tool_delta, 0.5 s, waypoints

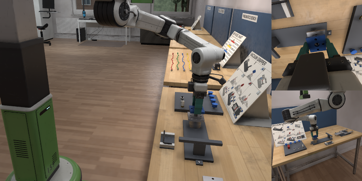R 270 430 921, 0 100 0, 11 0 99, 59. Base. Camera 528, 1 36 93, 100 -2 0

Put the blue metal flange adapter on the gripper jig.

R501500503500500506490 B500500500
